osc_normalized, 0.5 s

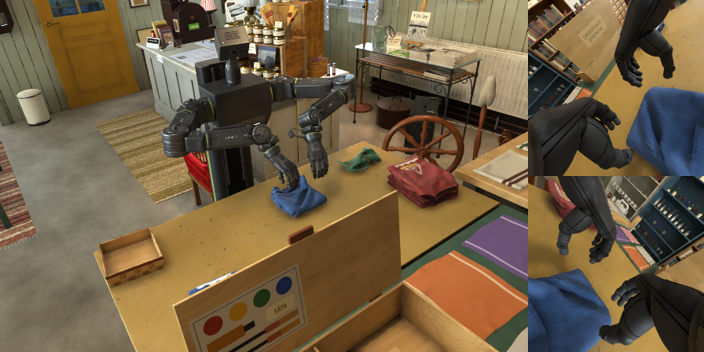R 537 -55 116, 4 0 -100, 92 40 4, 40, tips 13 13 104, 18 66 105, 3 66 105, -11 66 102, -24 68 91. L 537 60 116, 4 0 -100, -91 40 -4, 40, tips 12 -13 104, 18 -65 105, 3 -66 105, -10 -66 102, -23 -67 92. Base. Camera 1571 -712 888, -75 41 -52, 51 86 -8

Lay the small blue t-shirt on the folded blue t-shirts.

[0.222, 0.001, -0.084, -0.004, 0.056, 0.001, 0.01, 0.000, 0.000, 0.000, 0.000, 0.000, 0.000, 0.000, 0.000, 0.000, 0.000, 0.000, 0.000, 0.000, 0.000, 0.000, 0.222, 0.001, -0.082, 0.002, 0.055, 0.011, 0.02, 0.000, 0.000, 0.000, 0.000, 0.000, 0.000, 0.000, 0.000, 0.000, 0.000, 0.000, 0.000, 0.000, 0.000, 0.000, 0.000, 0.000, 0.000]
